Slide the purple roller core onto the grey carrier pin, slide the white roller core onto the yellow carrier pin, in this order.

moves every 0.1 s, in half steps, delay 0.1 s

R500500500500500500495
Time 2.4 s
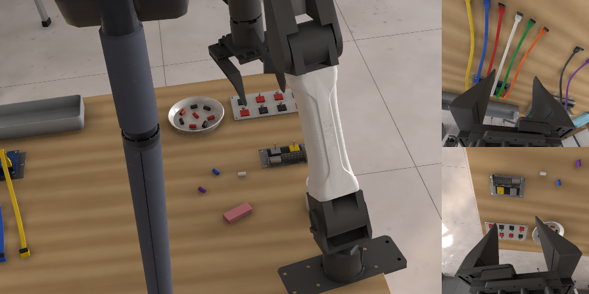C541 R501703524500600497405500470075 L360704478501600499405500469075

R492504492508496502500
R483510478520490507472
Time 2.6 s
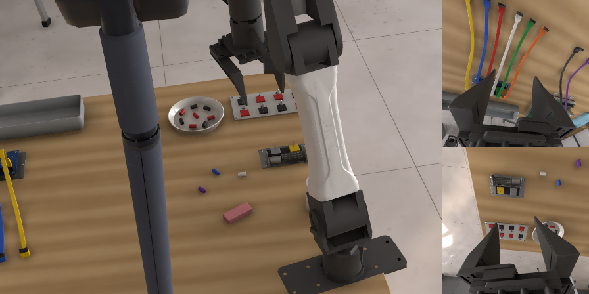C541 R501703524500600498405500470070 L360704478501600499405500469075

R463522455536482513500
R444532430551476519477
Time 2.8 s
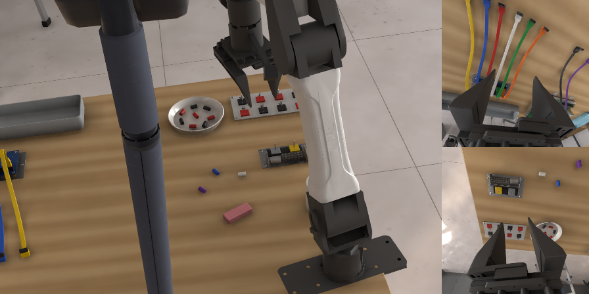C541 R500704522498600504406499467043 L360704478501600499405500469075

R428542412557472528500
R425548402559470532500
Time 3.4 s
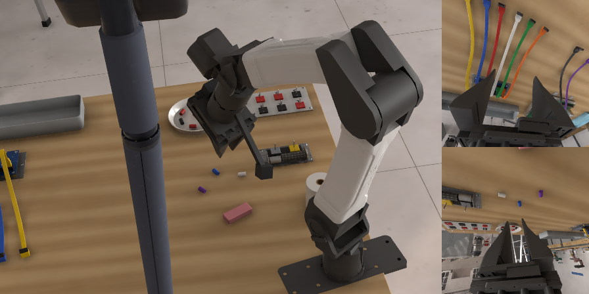C541 R480715499464582545418495443025 L360704478501600499405500469075

R457546449529480531500
R471538469519486523500
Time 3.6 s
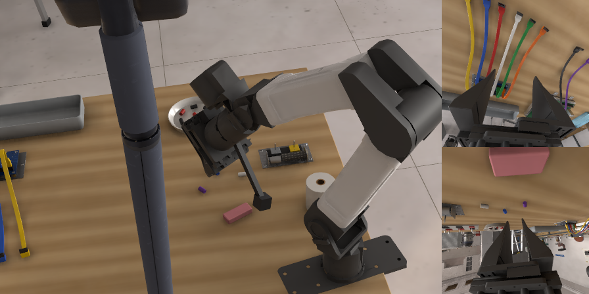C541 R475719493451572550424492436025 L360704478501600499405500469075

R482524486512492514500
hold
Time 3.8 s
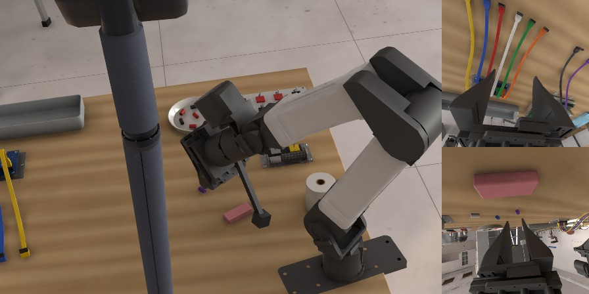C541 R473723490445566551427491433025 L360704478501600499405500469075

hold
hold
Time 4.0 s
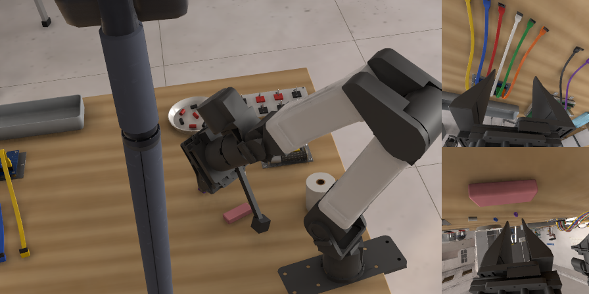C541 R472723490443564552427491432025 L360704478501600499405500469075

R500504498500500500496
R496510502
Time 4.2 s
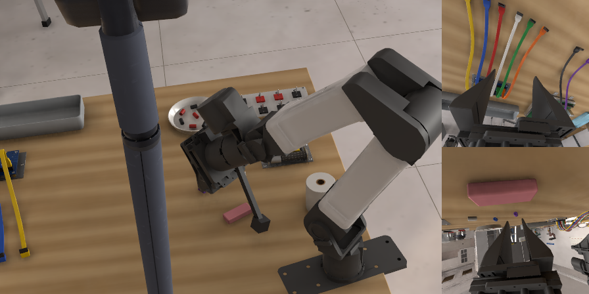C541 R472723490443564552427491432025 L360704478501600499405500469075

R490518504500500500496
R488524504
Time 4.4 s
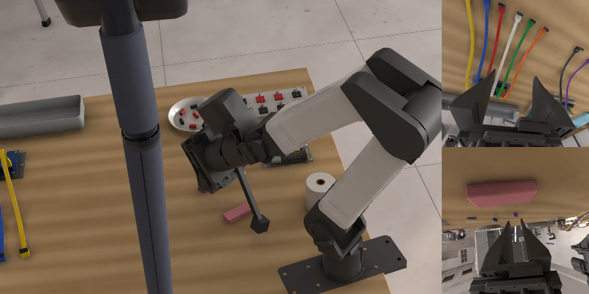C541 R472724490443564552427491432017 L360704478501600499405500469075

R490522504
R496518502500502502500
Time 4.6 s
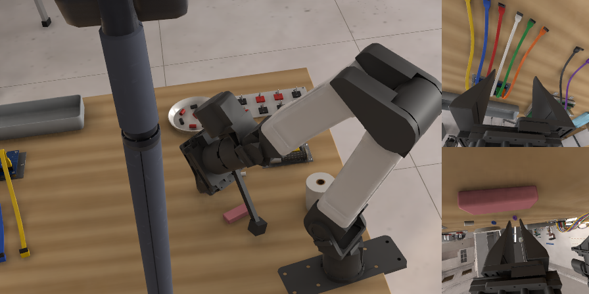C541 R471726491443564552427491432017 L360704478501600499405500469075

R498512502
hold
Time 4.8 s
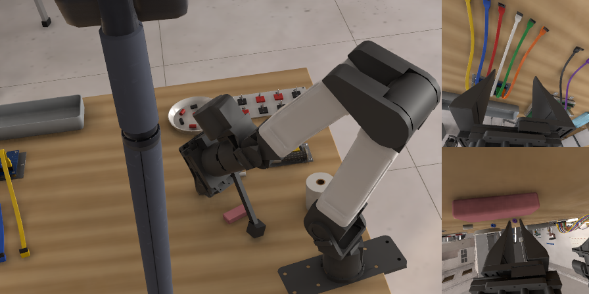C541 R470727491443564552427490432017 L360704478501600499405500469075

R500506498498500500496
R502506496498500498500
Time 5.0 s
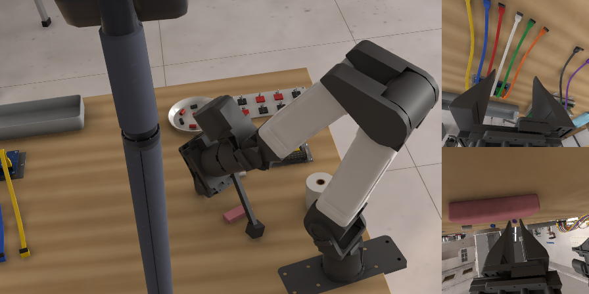C541 R470727491443563553427490432017 L360704478501600499405500469075

R502506496498500498497
hold
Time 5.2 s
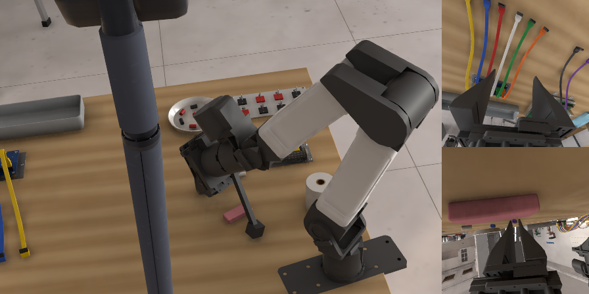C541 R470727491442563552427490432013 L360704478501600499405500469075

R502506496498500498497
hold
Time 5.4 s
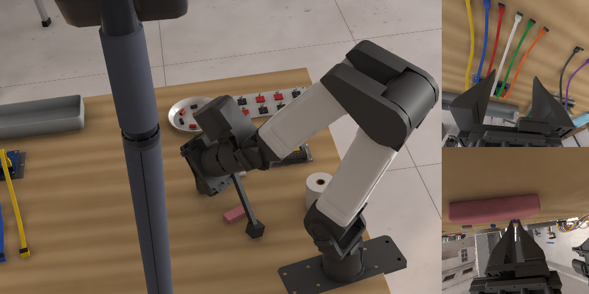C541 R470727491443563553427490432007 L360704478501600499405500469075

hold
hold
R508496504496500484497
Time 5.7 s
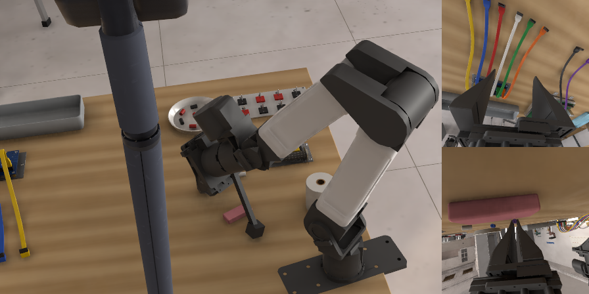C541 R470727491443563552427490432007 L360704478501600499405500469075

R516484510495498466500
R531474525490496442500
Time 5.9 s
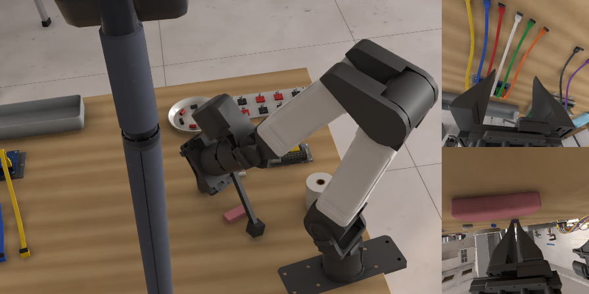C541 R471727492445566552427493432007 L360704478501600499405500469075

R545468535488490426500
R555472539482484415500
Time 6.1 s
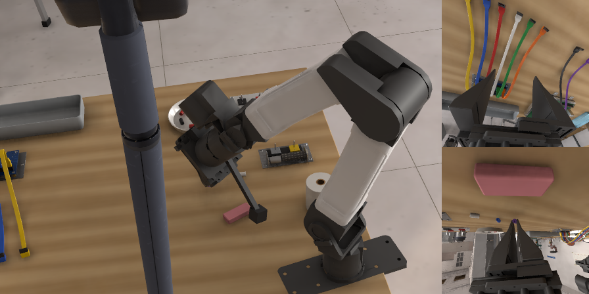C541 R472725493454573550427501432007 L360704478501600499405500469075

R563476544478482411500
R569484546472478411500
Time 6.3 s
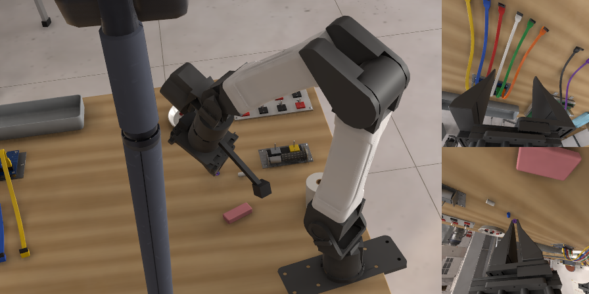C541 R476723497471584546432515428007 L360704478501600499405500469075

R571488546468474415500
R571492548462470417500
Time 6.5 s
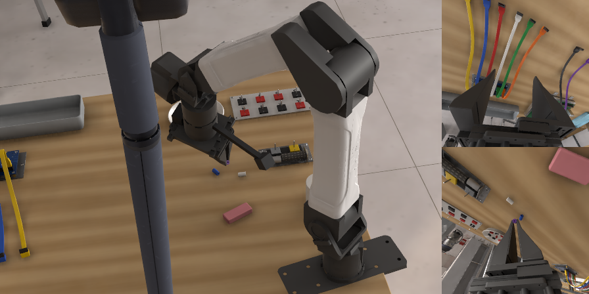C541 R483721502497593536445528421007 L360704478501600499405500469075

R571494548458468421500
R571496546454466425500
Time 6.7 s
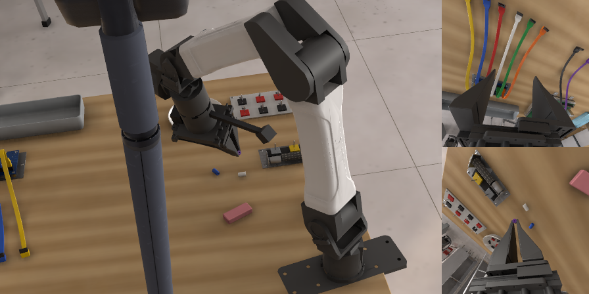C541 R488720505512595529456531416007 L360704478501600499405500469075

R571498540450466429500
R563500534452470439500
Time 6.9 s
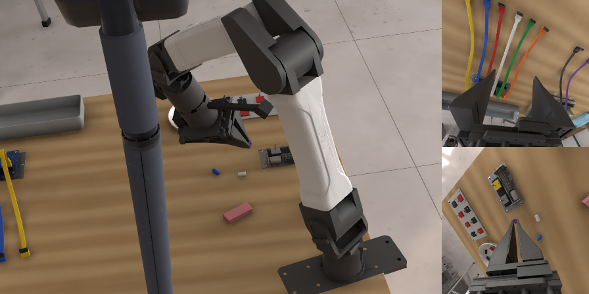C541 R495720509536592516475526407007 L360704478501600499405500469075

R553502529457474451500
R539504521467482465500
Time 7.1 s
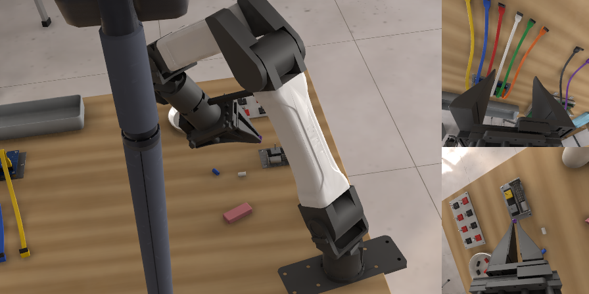C541 R501720512551586507488516402007 L360704478501600499405500469075

R526504513479488477500
R514504506488494488500
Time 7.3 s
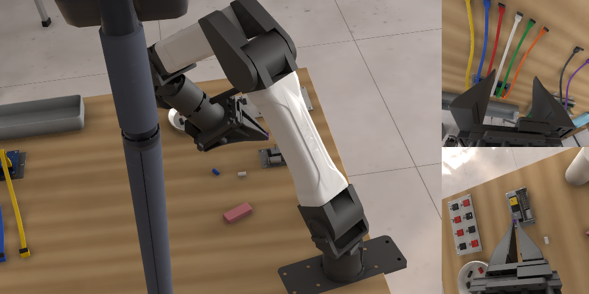C541 R504720514559581502494507400007 L360704478501600499405500469075

R506502502494496494500
hold
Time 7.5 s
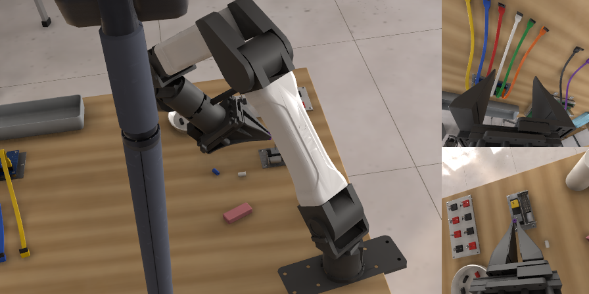C541 R505721514561579501496505400007 L360704478501600499405500469075

hold
R510504504
R514506502
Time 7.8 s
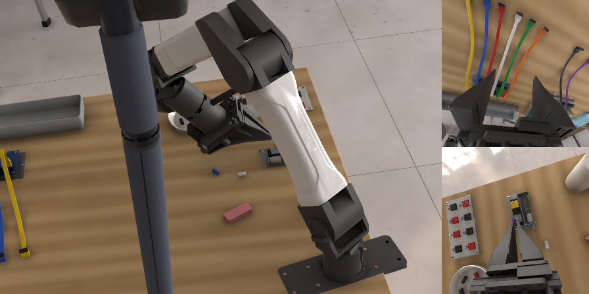C541 R505720514561579501496504400007 L360704478501600499405500469075

R516510500498498500500
R512510498
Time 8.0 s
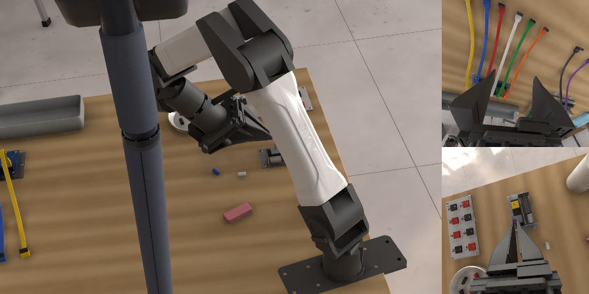C541 R505721514561579501496504400007 L360704478501600499405500469075

hold
hold
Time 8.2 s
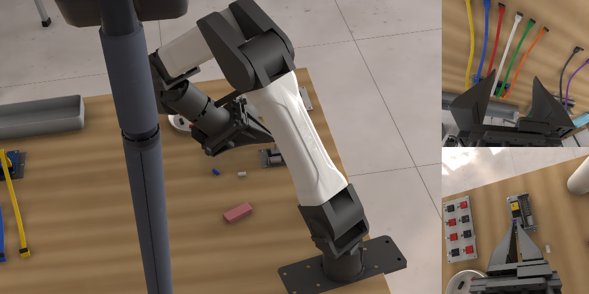C541 R507722514562579500497503400007 L360704478501600499405500469075

hold
R502502500
R502506498500500500500
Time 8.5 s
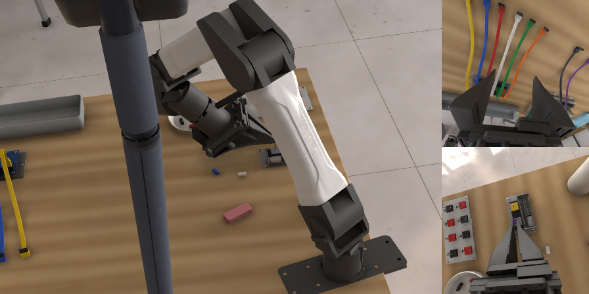C541 R507723514562579500497503400007 L360704478501600499405500469075

R504506500
R502504500
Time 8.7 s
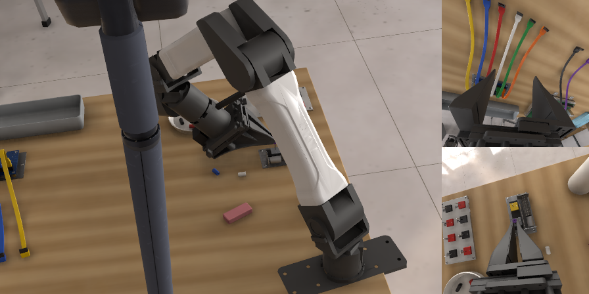C541 R507723514561579500497503400007 L360704478501600499405500469075

R500506500
R502508500
R500510498
